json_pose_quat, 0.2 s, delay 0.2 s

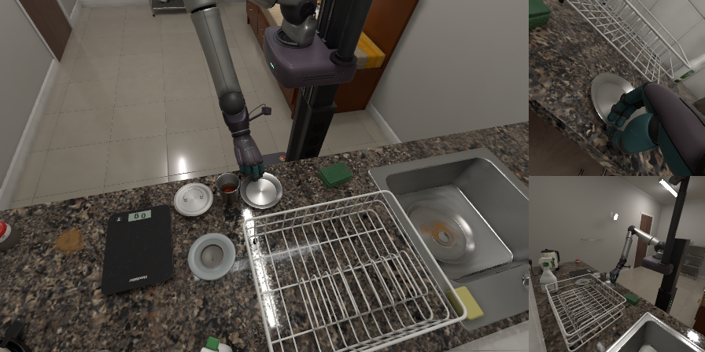R 278 367 16, -3 17 -98, -17 97 18, 6, tips 15 38 123, 24 59 125, 6 58 124, -10 40 58, -21 40 52. Camera 405 824 679, -19 -55 -82, -97 25 6
{"arm": {"position": [0.278, 0.367, 0.016], "rotation": [0.007, 0.086, -0.992, -0.088], "gripper": 0.006, "thumb": [0.015, 0.038, 0.123], "index": [0.024, 0.059, 0.125], "middle": [0.006, 0.058, 0.124], "ring": [-0.010, 0.040, 0.058], "little": [-0.021, 0.040, 0.052]}}

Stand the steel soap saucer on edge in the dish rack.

{"arm": {"position": [0.268, 0.375, 0.043], "rotation": [0.004, 0.095, -0.992, -0.087], "gripper": 0.000, "thumb": [0.016, 0.051, 0.118], "index": [0.023, 0.053, 0.123], "middle": [0.005, 0.052, 0.122], "ring": [-0.010, 0.042, 0.056], "little": [-0.021, 0.041, 0.052]}}
